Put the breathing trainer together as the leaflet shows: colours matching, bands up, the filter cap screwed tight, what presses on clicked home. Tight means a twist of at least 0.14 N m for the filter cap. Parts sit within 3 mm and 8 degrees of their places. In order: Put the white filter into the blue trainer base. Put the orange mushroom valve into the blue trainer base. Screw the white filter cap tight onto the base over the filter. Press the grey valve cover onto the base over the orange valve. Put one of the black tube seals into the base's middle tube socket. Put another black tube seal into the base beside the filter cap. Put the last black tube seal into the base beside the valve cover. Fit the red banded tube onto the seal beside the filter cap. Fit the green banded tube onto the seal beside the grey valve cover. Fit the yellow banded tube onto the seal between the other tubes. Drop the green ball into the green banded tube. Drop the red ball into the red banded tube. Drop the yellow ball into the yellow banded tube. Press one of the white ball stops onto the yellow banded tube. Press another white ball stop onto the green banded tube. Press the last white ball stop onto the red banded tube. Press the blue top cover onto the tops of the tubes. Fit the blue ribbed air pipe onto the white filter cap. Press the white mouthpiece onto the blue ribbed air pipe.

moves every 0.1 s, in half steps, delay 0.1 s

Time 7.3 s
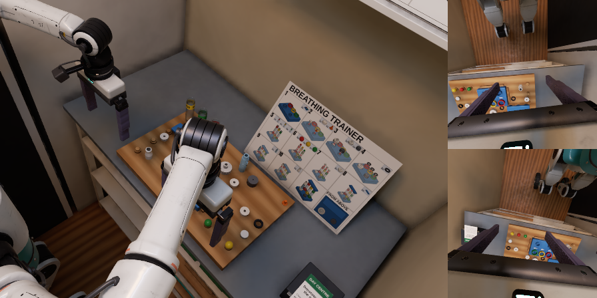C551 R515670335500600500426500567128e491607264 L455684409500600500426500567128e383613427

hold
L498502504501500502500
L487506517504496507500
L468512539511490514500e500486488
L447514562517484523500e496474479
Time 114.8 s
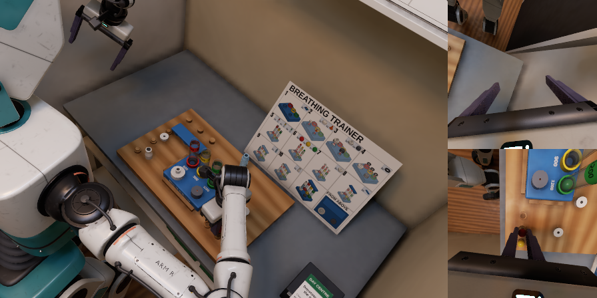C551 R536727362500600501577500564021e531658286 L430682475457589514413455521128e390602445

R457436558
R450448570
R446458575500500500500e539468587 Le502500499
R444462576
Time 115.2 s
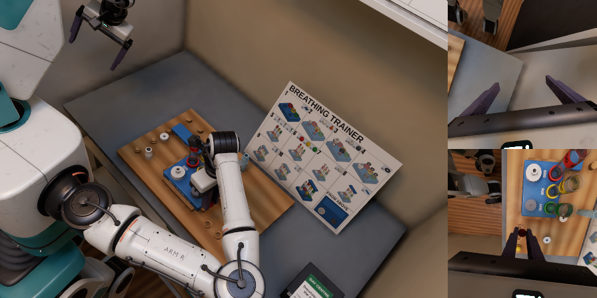C551 R524714378501600500577500564021e539654302 L430682475457589514413455521128e390602445

R447460577
R451460579
R457460582
R470462588
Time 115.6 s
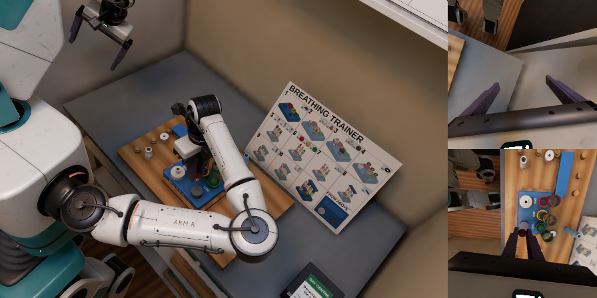C551 R515706393500600500577500564021e543646324 L430682475457589514413455521128e390602445

R487462591e492464592
R501468592
R511476585
R511496559
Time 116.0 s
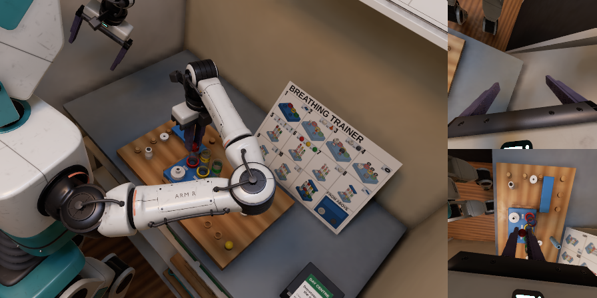C551 R514699413499600499577501564021e541640344 L430682475457589514413455521128e390602445

R507510533
R503510512
R501504502
hold
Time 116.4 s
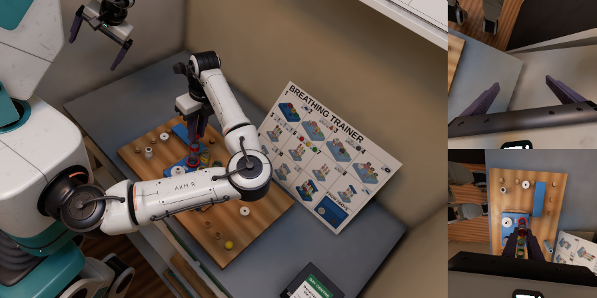C551 R515700417500600500577500564021e541640347 L430682475457589514413455521128e390602445

hold
R502510499
R502518499
R500520500
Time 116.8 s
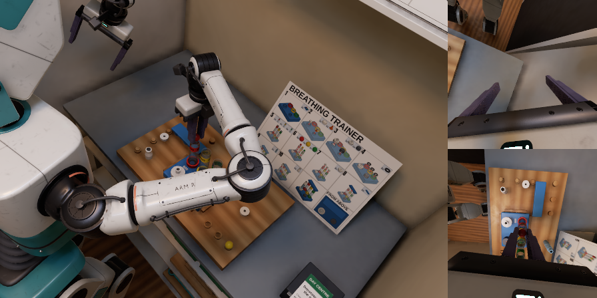C551 R515703417500600500577500564021e541641347 L430682475457589514413455521128e390602445

R500516500
hold
R500504500
hold
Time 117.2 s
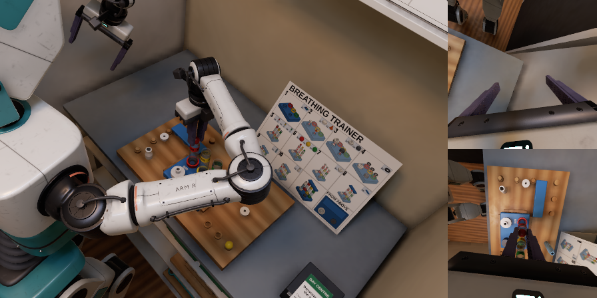C551 R515704417500600501577500564021e541642346 L430682475457589514413455521128e390602445

hold
R500500500500500500511
hold
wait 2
R499496498
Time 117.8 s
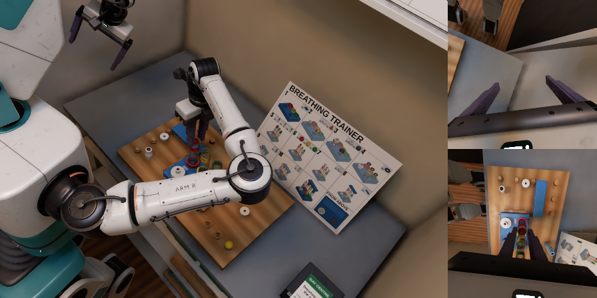C551 R515705417500600500577500564032e541642347 L430682475457589514413455521128e390602445

R499484498
R500470493500500500504
R499466465
R498474433
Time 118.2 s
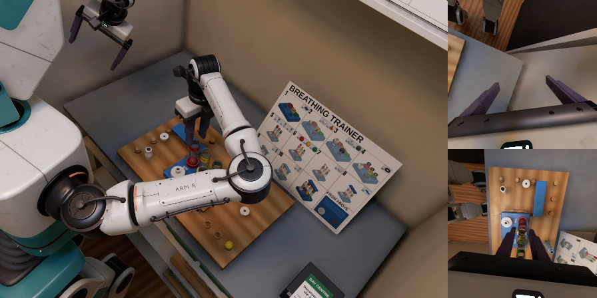C551 R515699414500600501577500564036e541641344 L430682475457589514413455521128e390602445

R499502413
R502530406e509518409
R514546406
R527548409
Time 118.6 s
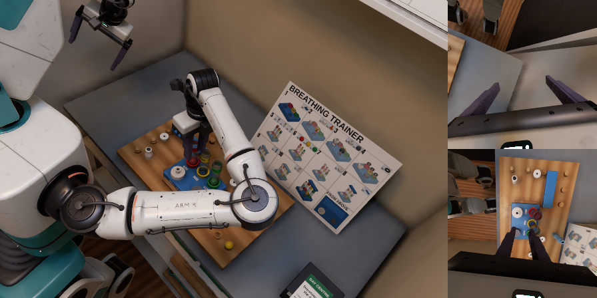C551 R516704394500600501577499564036e543645324 L430682475457589514413455521128e390602445

R541550415
R550548418
R555548422
R558548423
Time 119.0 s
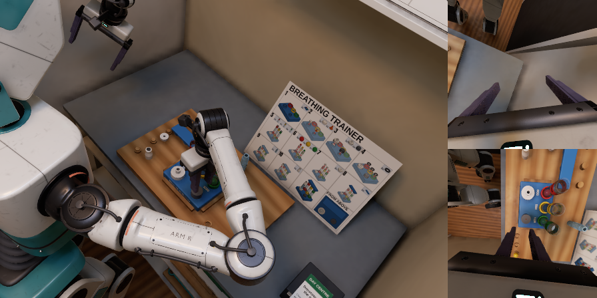C551 R525713378500600501577500564036e539654301 L430682475457589514413455521128e390602445

R558548423
R558546423
R557546426
R551542432
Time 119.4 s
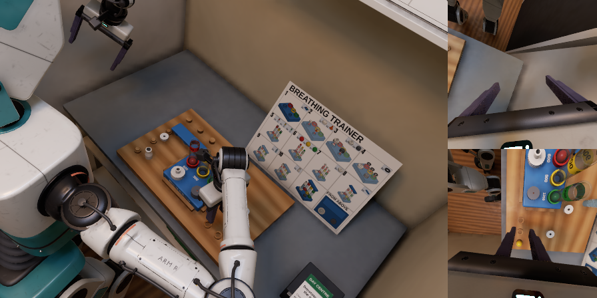C551 R537724361499600501577500564036e529659284 L430682475457589514413455521128e390602445

R539532446e469516465
R525520465
R512510485
R504504495
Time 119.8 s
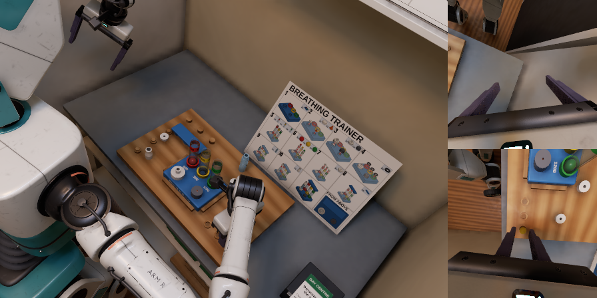C551 R545730351499600501577500564036e524662278 L430682475457589514413455521128e390602445

hold
hold
R501514502
R502532503
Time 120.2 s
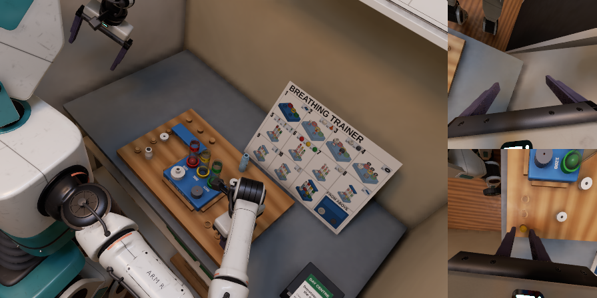C551 R545731351500600500577500564036e525661278 L430682475457589514413455521128e390602445

R502540503
R501536502
R500520500
hold
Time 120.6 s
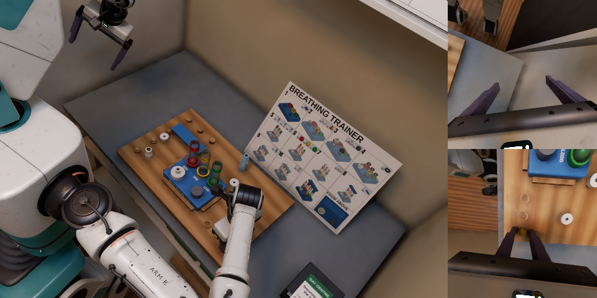C551 R545738351500600500577500564036e526661279 L430682475457589514413455521128e390602445

hold
R500500500499500498481
hold
hold
hold
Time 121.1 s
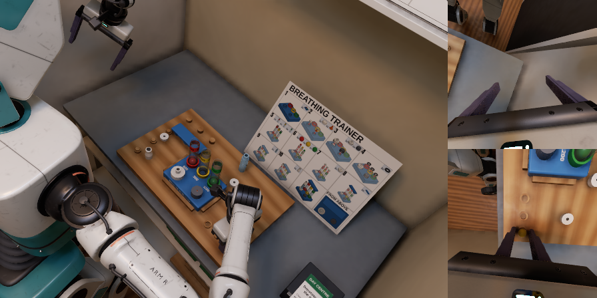C551 R545738351501600500577500564024e526661279 L430682475457589514413455521128e390602445

hold
hold
R499498498
R500486500501500502495
R499470503
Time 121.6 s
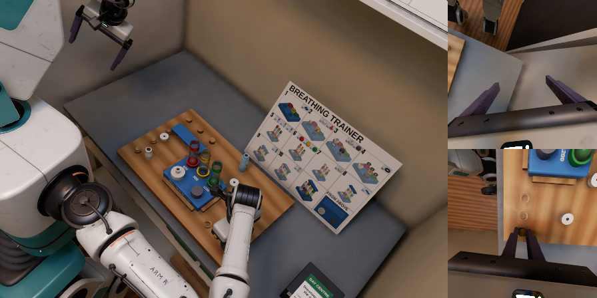C551 R545738351500600500577500564021e525661279 L430682475457589514413455521128e390602445

R494444509500500500500
R484426520
R471426540
R458436557
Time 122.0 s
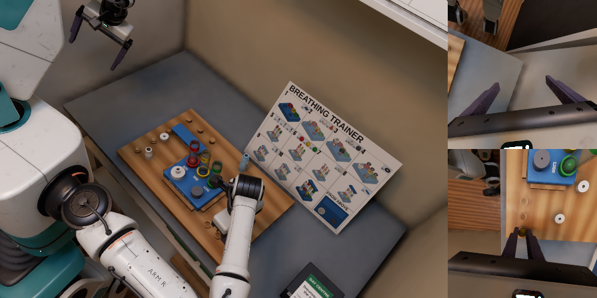C551 R543725354500600501577499564021e528660282 L430682475457589514413455521128e390602445

R451448569
R447456574
R446460575
R447462577e535466585
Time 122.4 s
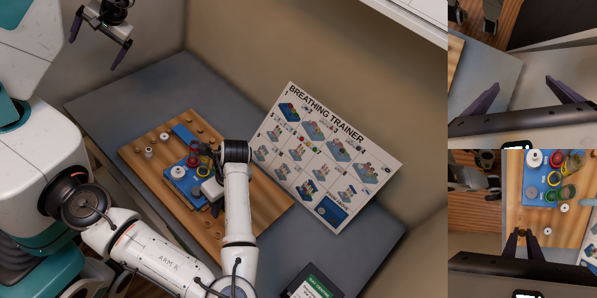C551 R532713370500600500577500564021e537655298 L430682475457589514413455521128e390602445

R452462581
R460460582
R474462585
R489462590
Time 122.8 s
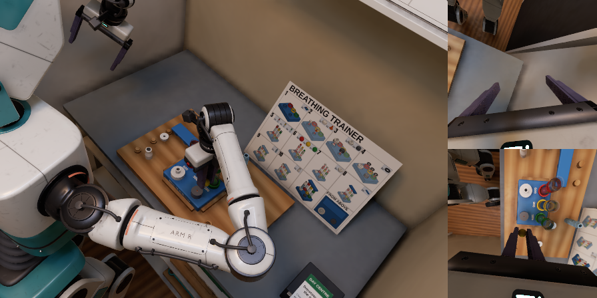C551 R522704390500600499577500564021e543647319 L430682475457589514413455521128e390602445

R503468591
R510476583
R510496557
R508512531
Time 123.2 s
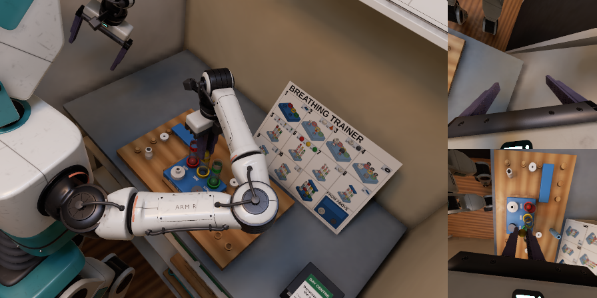C551 R523699406500600499577501564021e543643335 L430682475457589514413455521128e390602445

R505512511
hold
hold
R499508503
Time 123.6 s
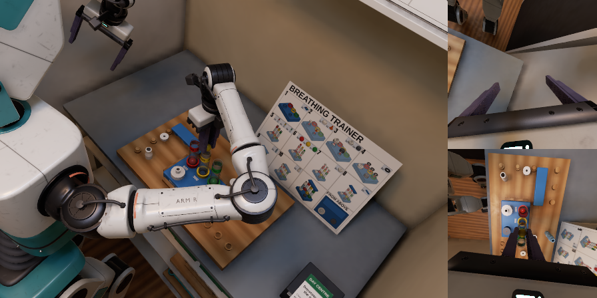C551 R524700408500600500577500564021e543643336 L430682475457589514413455521128e390602445

R499516503e499498503
R499520503
R498516501
R500510500
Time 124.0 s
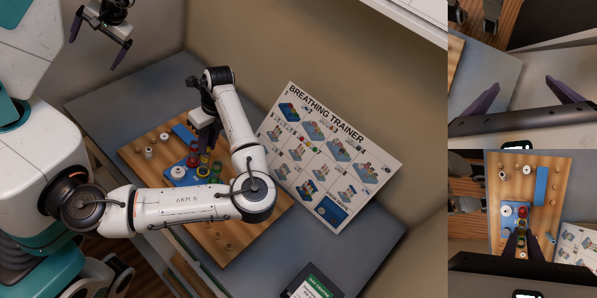C551 R523704409500600500577500564021e543644337 L430682475457589514413455521128e390602445

hold
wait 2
R500500500500500500511
hold
hold
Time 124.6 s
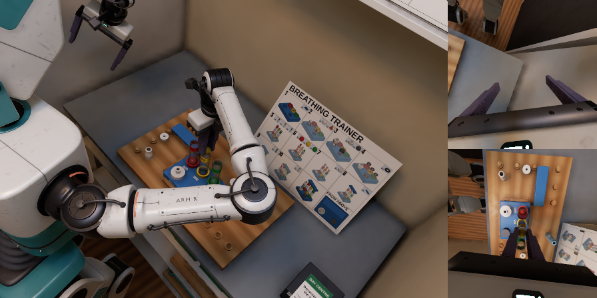C551 R523704409500600500577500564023e543644337 L430682475457589514413455521128e390602445

hold
hold
hold
R503494498
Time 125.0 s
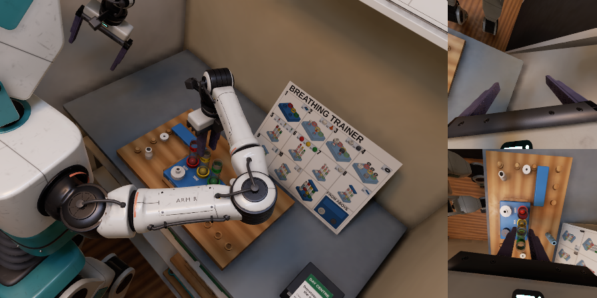C551 R523704409500600500577500564032e543644337 L430682475457589514413455521128e390602445

R511480498500496500500
R535472495500488500512
R566472489500478500500
R586480486500472500500
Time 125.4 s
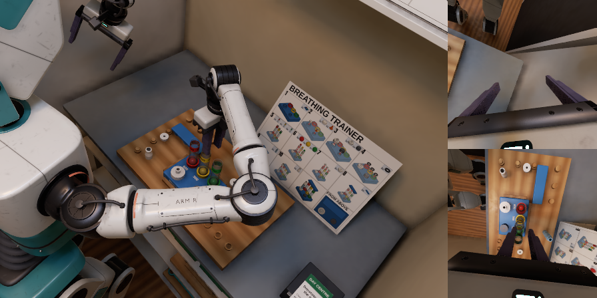C551 R534699407500600500569500573044e543643334 L430682475457589514413455521128e390602445

R590494485500468500500
R579518486499466498500
R556544491499464498500
R535570495499466498500
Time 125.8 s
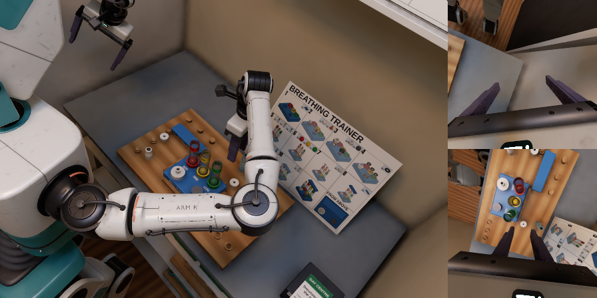C551 R548703405499600500551500586044e544647331 L430682475457589514413455521128e390602445

R516590499501466497500e503524493
R504600500502466499500
R502598499500468500500
R500584500500474500500
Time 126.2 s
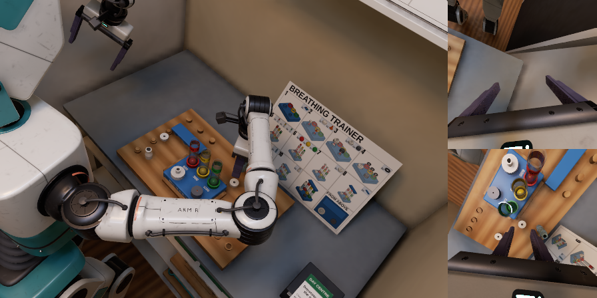C551 R550724404500600499527501596044e544653330 L430682475457589514413455521128e390602445

R498558501502482499500
R499532498502488499500
R499512498
hold
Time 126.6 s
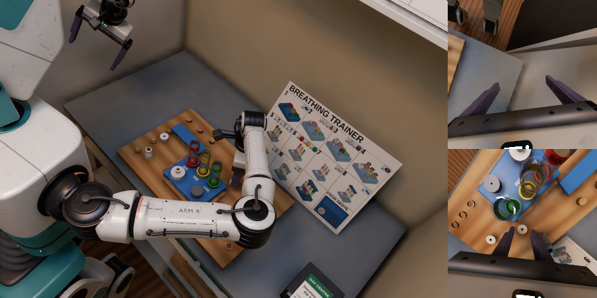C551 R550732404500600500517500598044e545656330 L430682475457589514413455521128e390602445

hold
R500512500
R500524500
R500530500
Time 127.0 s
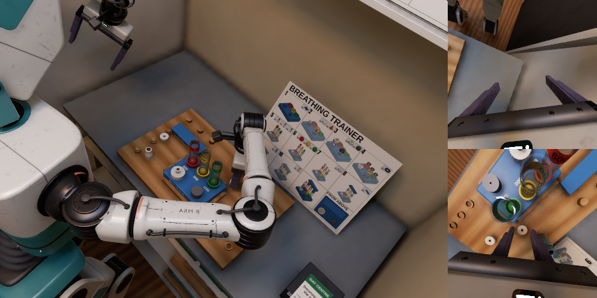C551 R550735404500600500518500598044e545657330 L430682475457589514413455521128e390602445

R500528500
R500518500
hold
hold
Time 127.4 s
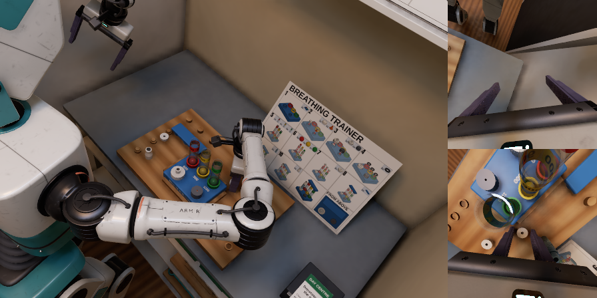C551 R550739404500600500518500598044e545658330 L430682475457589514413455521128e390602445

R500498500500500500470
hold
R500500500
hold
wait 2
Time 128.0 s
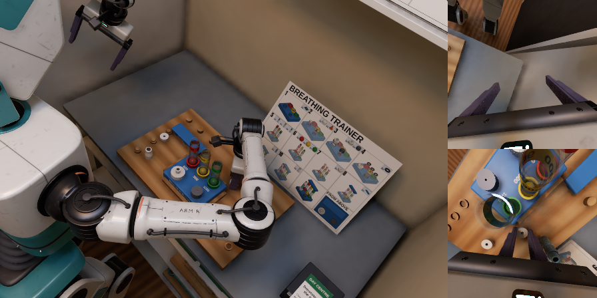C551 R550739404500600500518500598029e545658330 L430682475457589514413455521128e390602445

R500498500
R500484500
R500466500
R500438500
R500414500e499468498
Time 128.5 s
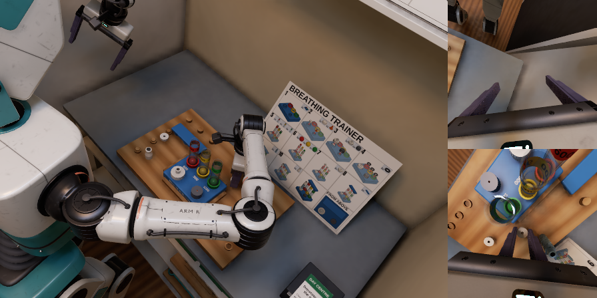C551 R550731404500600500518500598029e545656329 L430682475457589514413455521128e390602445

R500402500e498462497
R497398499
R488400503
R473406506
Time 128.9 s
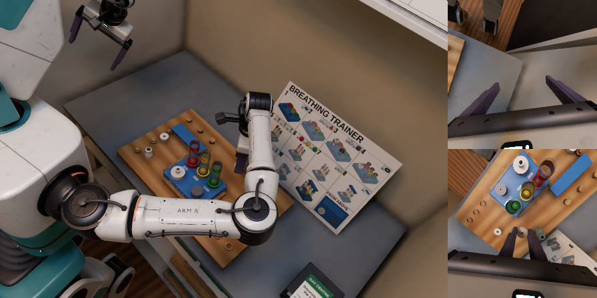C551 R548706405500600500518499598029e544648329 L430682475457589514413455521128e390602445

R444428509
R419454514
R407478514
R410496515e496484527
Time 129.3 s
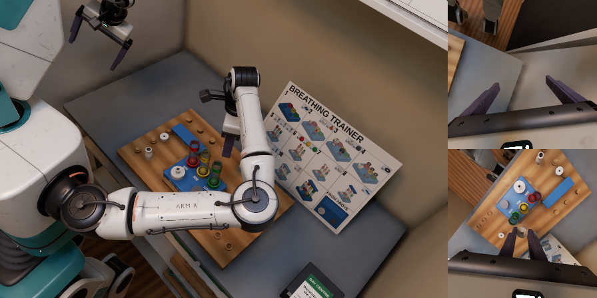C551 R533698407501600500518500598029e543644334 L430682475457589514413455521128e390602445

R437510509
R465518505
R487516501
hold
